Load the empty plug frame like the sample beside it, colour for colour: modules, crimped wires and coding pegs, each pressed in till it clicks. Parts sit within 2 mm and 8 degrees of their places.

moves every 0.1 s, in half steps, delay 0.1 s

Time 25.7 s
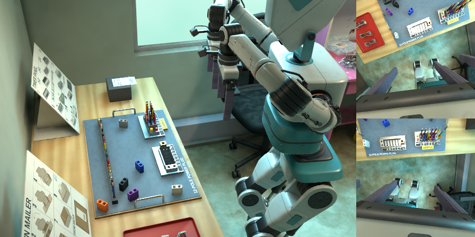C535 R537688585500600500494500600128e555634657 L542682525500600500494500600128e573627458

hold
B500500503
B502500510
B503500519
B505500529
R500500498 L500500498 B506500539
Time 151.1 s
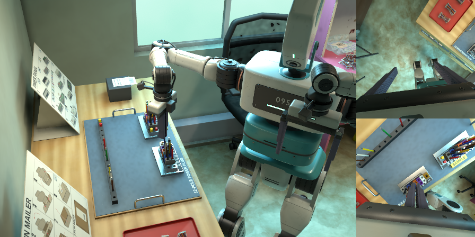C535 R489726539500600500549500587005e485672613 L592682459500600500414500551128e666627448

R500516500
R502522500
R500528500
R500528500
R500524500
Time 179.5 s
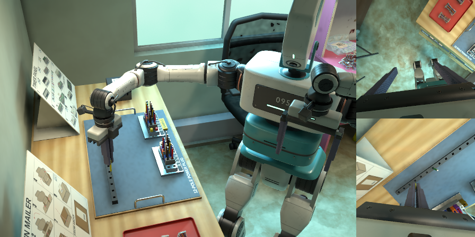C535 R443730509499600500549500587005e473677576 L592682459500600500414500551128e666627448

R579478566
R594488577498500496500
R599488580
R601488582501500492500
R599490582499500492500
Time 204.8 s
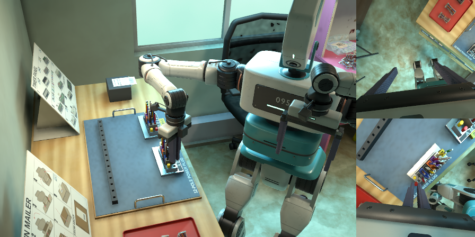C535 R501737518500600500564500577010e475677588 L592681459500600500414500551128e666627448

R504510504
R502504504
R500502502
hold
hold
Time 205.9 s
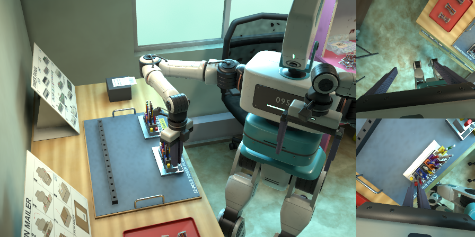C535 R503743520500600500564500577010e475677590 L592682459500600500414500551128e666627448

R500520500
R500526502
R500524500
R500526500
hold
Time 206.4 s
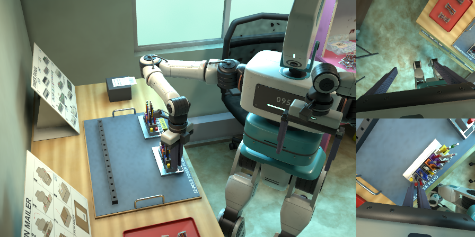C535 R502745520499600500564501577010e475678590 L593682459500600500414500551128e666627448

R500506500
R500498502
R500494502
hold
hold
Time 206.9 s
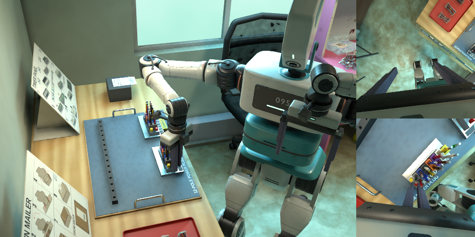C535 R502746520500600500563500577010e475678590 L592682459500600500414500551128e666627448

hold
R500494500502500500510
R500494500502500500506
hold
hold
R502500500
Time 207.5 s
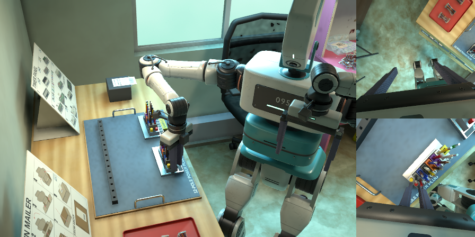C535 R502745520500600500564500577020e475678590 L592681459500600500414500551128e666627448

hold
R500498500
R500482500
R500460500
R500430500
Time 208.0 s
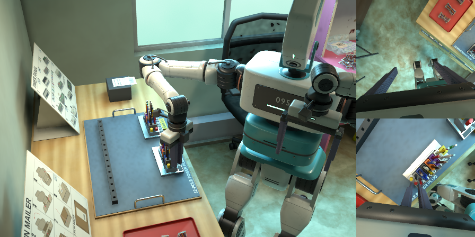C535 R503742520500600500563500577016e475678590 L592682459500600500414500551128e666627448

R500408500
R500396500
R500394500
R500394500e495470473
R500398500500500500540
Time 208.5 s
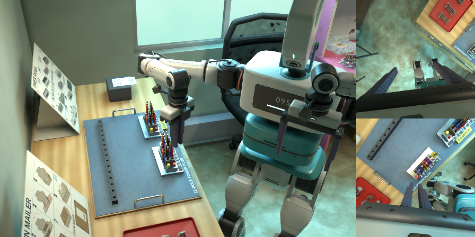C535 R503716520500600500563500577016e474673586 L592682459500600500414500551128e666627448

R500420500500500500540
R500448500502500500540
R498474500502500500540e499486492
R500492500500500500540
R500500500500500500520
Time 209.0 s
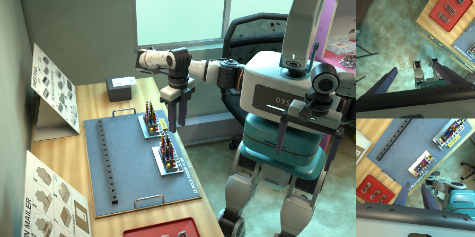C535 R503700520500600500563500577056e474666581 L592682459500600500414500551128e666627448

hold
hold
hold
hold
hold
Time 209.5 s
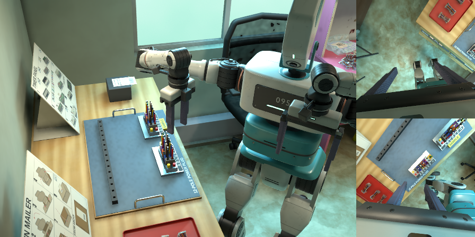C535 R503700520500600500563500577060e474666580 L592682459500600500414500551128e666627448

hold
hold
hold
hold
hold
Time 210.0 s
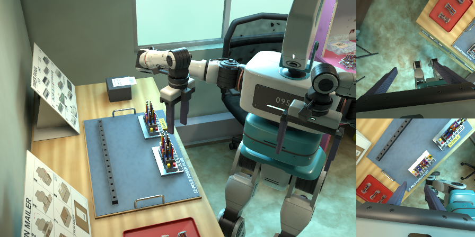C535 R503700520500600500563500577060e474666580 L592682459500600500414500551128e666627448

done
